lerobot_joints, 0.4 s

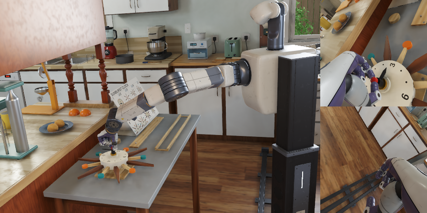R joints 103 70 -109 127 56 -63 67, 500 -270 1017, 0 0 -100, 100 0 0, 27, tips 16 18 107, 16 76 107, 6 44 74, -10 41 66, -22 39 60. L joints 79 120 -111 80 137 -29 -51, 220 759 913, 4 0 -100, -95 -32 -4, 2, tips 18 -34 106, 18 -58 108, 6 -45 63, -10 -43 56, -22 -42 50. Torso joints 733. Base. Camera -1326 917 1593, 92 -24 -30, -28 -96 -8
{"right_j1.pos": 103.3, "right_j2.pos": 69.8, "right_j3.pos": -109.5, "right_j4.pos": 126.8, "right_j5.pos": 55.5, "right_j6.pos": -63.4, "right_j7.pos": 67.0, "right_grip.pos": 28, "right_thumb_x.pos": 15.9, "right_thumb_y.pos": 18.1, "right_thumb_z.pos": 106.5, "right_index_x.pos": 16.2, "right_index_y.pos": 75.7, "right_index_z.pos": 107.2, "right_middle_x.pos": 6.2, "right_middle_y.pos": 43.7, "right_middle_z.pos": 74.2, "right_ring_x.pos": -9.8, "right_ring_y.pos": 40.6, "right_ring_z.pos": 66.2, "right_little_x.pos": -21.5, "right_little_y.pos": 38.9, "right_little_z.pos": 59.6, "left_j1.pos": 79.0, "left_j2.pos": 119.7, "left_j3.pos": -111.4, "left_j4.pos": 79.9, "left_j5.pos": 137.1, "left_j6.pos": -29.0, "left_j7.pos": -51.3, "left_grip.pos": 2, "left_thumb_x.pos": 17.6, "left_thumb_y.pos": -34.2, "left_thumb_z.pos": 106.0, "left_index_x.pos": 18.5, "left_index_y.pos": -57.6, "left_index_z.pos": 107.6, "left_middle_x.pos": 6.2, "left_middle_y.pos": -45.3, "left_middle_z.pos": 62.8, "left_ring_x.pos": -10.0, "left_ring_y.pos": -43.1, "left_ring_z.pos": 55.8, "left_little_x.pos": -21.9, "left_little_y.pos": -41.9, "left_little_z.pos": 50.4, "t1.pos": 733.3, "forward.pos": 0.0, "left.pos": 0.0, "turn_left.pos": 0.0}

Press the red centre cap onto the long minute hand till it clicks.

{"right_j1.pos": 103.3, "right_j2.pos": 69.8, "right_j3.pos": -109.5, "right_j4.pos": 126.8, "right_j5.pos": 55.5, "right_j6.pos": -63.4, "right_j7.pos": 66.9, "right_grip.pos": 28, "right_thumb_x.pos": 15.9, "right_thumb_y.pos": 18.1, "right_thumb_z.pos": 106.5, "right_index_x.pos": 16.2, "right_index_y.pos": 75.8, "right_index_z.pos": 107.2, "right_middle_x.pos": 6.2, "right_middle_y.pos": 43.9, "right_middle_z.pos": 73.7, "right_ring_x.pos": -9.8, "right_ring_y.pos": 40.6, "right_ring_z.pos": 66.2, "right_little_x.pos": -21.4, "right_little_y.pos": 38.9, "right_little_z.pos": 59.6, "left_j1.pos": 79.7, "left_j2.pos": 119.5, "left_j3.pos": -112.3, "left_j4.pos": 79.7, "left_j5.pos": 137.3, "left_j6.pos": -28.7, "left_j7.pos": -51.7, "left_grip.pos": 0, "left_thumb_x.pos": 18.9, "left_thumb_y.pos": -46.1, "left_thumb_z.pos": 100.1, "left_index_x.pos": 20.5, "left_index_y.pos": -46.3, "left_index_z.pos": 101.6, "left_middle_x.pos": 6.3, "left_middle_y.pos": -45.0, "left_middle_z.pos": 62.7, "left_ring_x.pos": -10.1, "left_ring_y.pos": -43.3, "left_ring_z.pos": 55.8, "left_little_x.pos": -21.5, "left_little_y.pos": -41.9, "left_little_z.pos": 50.3, "t1.pos": 733.3, "forward.pos": -0.1, "left.pos": 0.0, "turn_left.pos": 0.0}
